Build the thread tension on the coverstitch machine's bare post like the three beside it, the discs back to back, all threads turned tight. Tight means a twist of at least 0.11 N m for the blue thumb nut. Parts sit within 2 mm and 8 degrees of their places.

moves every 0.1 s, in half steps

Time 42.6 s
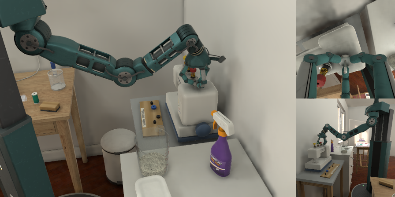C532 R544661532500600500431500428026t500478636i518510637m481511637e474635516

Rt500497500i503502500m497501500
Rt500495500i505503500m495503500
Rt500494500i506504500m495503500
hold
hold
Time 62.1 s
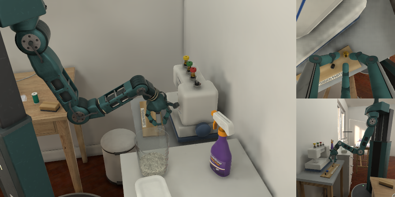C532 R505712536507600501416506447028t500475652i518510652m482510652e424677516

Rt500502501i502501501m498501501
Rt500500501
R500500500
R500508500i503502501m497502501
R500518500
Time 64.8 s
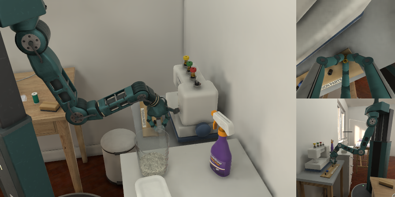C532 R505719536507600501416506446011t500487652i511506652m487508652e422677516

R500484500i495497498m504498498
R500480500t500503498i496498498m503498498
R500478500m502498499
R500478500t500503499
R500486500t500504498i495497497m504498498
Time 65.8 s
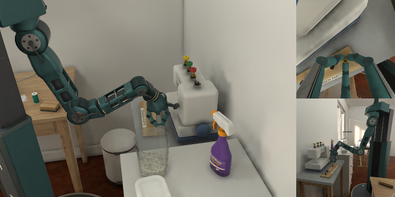C532 R505712536508600501416507446011t500486652i511506652m487508652e424677516

R485454496503498484500t500504498m503498498
R474440491506494477500i496497498
R468424489507492469500
R472414487505490468500i495497498m504497498
R489404488501490473500t500505498i494496497m505497498
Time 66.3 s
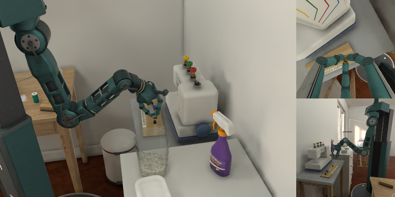C532 R499695534530595506423528443011t500486652i511506652m487508652e413680514

R510396490499490479500
R529396493499492486500
R536398493498494490500m504497498
R541398494498494490500
R543400494498494490500t500504498i495497497m503498498
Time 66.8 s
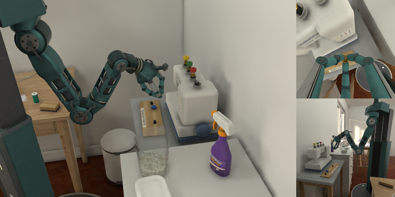C532 R506667532543590507432537437011t500486652i511506652m487508652e431675514

R555406496497492495500i496497498
R567416497496492502500t500503499m502498499
R580434500495494516500m503498499
R591448502494494529500t500504498i495496497m504497498
R594462504495494535500i495497497m504497498
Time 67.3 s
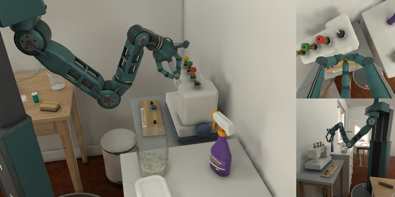C532 R525647531534594506433529431012t500486652i511506652m486508652e460655514

R594470504495494535500t500504498i496497498m502498499
R580486503494496529500m502498499
R562500504494496523500i495497497m503497498
R540516504497498516500m503497498
R525524505498500509500m503497498
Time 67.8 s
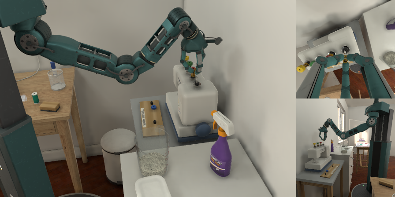C532 R543644532508600503431508428011t500486652i511506652m487508652e476631515

R512520502m503497498
R502508501500500500500t500505498i494496497m504497498
Ri494496497m504496498
Ri494496497m505496498
R500502500i494496497m504496498
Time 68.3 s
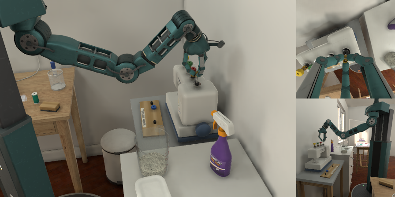C532 R544647532506600503431506428011t500486652i511506652m487508652e476631516

R502504501i494496497m504497498
R500508500i495496497m503497498
R500510500t500504498i496497498m503497499
R500512500i496497498m502497499
R500510500i496497498m502497499
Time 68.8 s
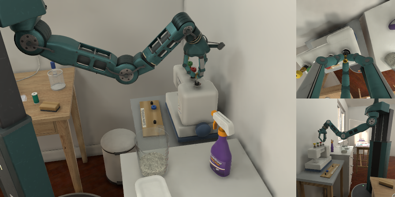C532 R544649532507600503431506428011t500486652i511506652m486508652e476632516

R500510500i496497498m502497498
R500510500t500503499i496497498m502498499
R499512502i497497498m502498499
R499512502i496497498m502498499
R500510500
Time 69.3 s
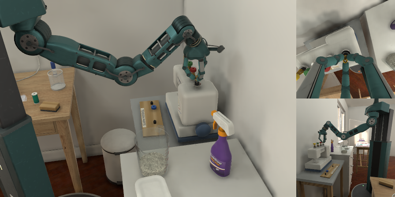C532 R544652532506600503431506428012t500486652i511506652m486508652e475634516

R500510500i497498499m502498499
R500510500m501498499
R500510500t500503499i498498499m501498499
R500510500t500502499m501499499
Ri498498499
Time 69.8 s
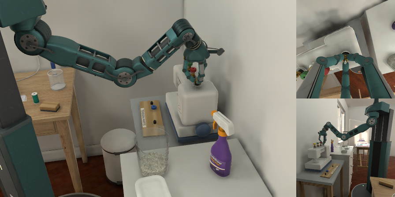C532 R544655532507600503431506428012t500486652i511507652m486508652e474636516

Rt500501499i498499499m500499500
R498502499t500502499i498498499m501499500
Rt500503498i497498498m502498499
R500502500t500503499m502498499
Rt500501500i499499500m501499500
Rt500499500i501500500m499500500
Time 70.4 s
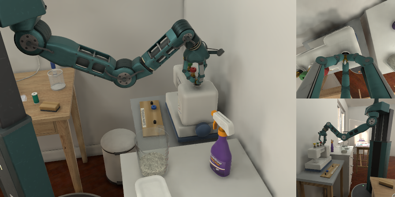C532 R544655532507600503431506428013t500485652i512507652m486508652e474636515

Rt500498500i501501500m498501500
Rt500498500i502501500m498501500
Rt500497500i503502500m497502500
Rt500495500i506503500m495503500
Rt500494500i507504500m495503500
Rt500495500m497502500
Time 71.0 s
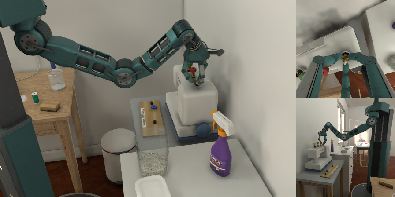C532 R544655532506600503431506428024t500480652i517510652m481511652e474636515

hold
R500498500
R500488500
R499474502t500497500i502501500m498501500
R493452502t500496500i504502500m497502500
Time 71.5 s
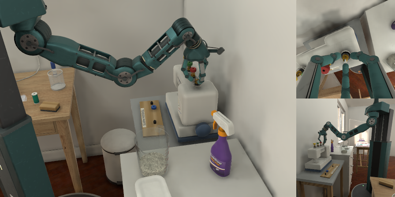C532 R544653532506600503431506428030t500476652i520512652m480512652e475635516

R485436506500498497500
R460454514503496487500
R431488524505492475500
R411512531505490468500
R405520534505488465500
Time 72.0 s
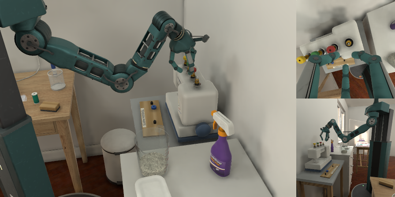C532 R532645537523597506437519425037t500473652i524514652m477513652e468645517

R407530535506488467500
R413538537507488469500
R420546541505488478500
R428556547502486488500
R438566550500486500500
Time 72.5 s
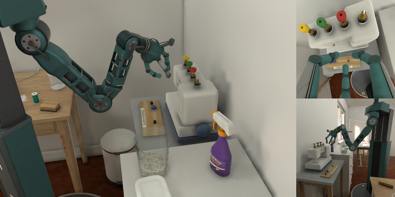C532 R511655547544589514452536420037t500473652i524514652m477513652e444667520

R450576552498486506500
R457580553498486509500
R460582553498486509500
R463582552499484507500
R463584552499484507500
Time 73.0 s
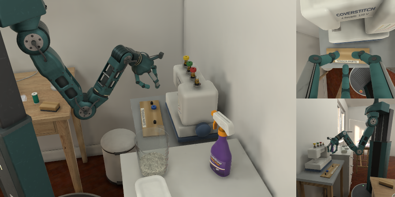C532 R499676562536591517461532413037t500473652i524514652m477513652e427676522

R469584554498484509500
R476584555496484512500
R491576552490484515500
R505568548485482521500
R517558542481482523500
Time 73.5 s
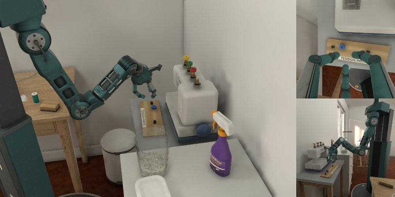C532 R494697576522597515472521406037t500473652i524514652m477513652e424676525

R527552537480482525500
R527546530482486522500
R520542524485490519500
R511538514490494512500
R506532505495496509500
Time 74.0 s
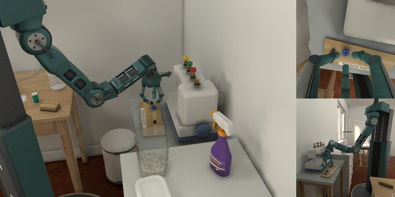C532 R499710583502600501481501402037t500473652i524514652m477513652e438668534

R502520501
R500506500499500502500
R500500500
hold
hold
R501506498
